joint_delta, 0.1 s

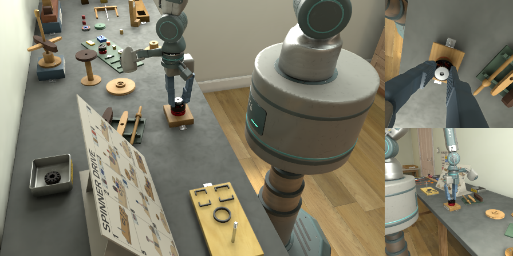R joints 16 38 133 5 9 62, 392 -100 67, -1 2 -100, 99 13 0, 27. Torso joints 260. Base. Camera 501 797 704, -14 -76 -64, -99 17 2

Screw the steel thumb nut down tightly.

R507503494462505836473 B500500500
